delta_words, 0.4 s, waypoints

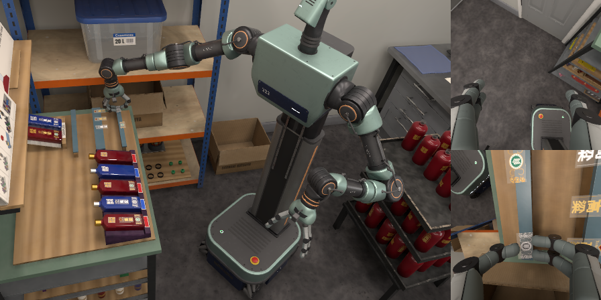R -343 1285 1476, 12 99 3, -95 13 -29, 16, tips 0 -17 129, 12 16 130, -12 16 130. L 349 1119 726, -29 90 -32, -73 0 68, 126, tips 0 75 145, 12 -74 147, -12 -74 147. Base. Camera 1331, 9 71 70, 99 -13 0

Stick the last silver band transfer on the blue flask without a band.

R up 4 tipaway 0 close 1t500500500i500500500m500500500 L right 0 B500500500
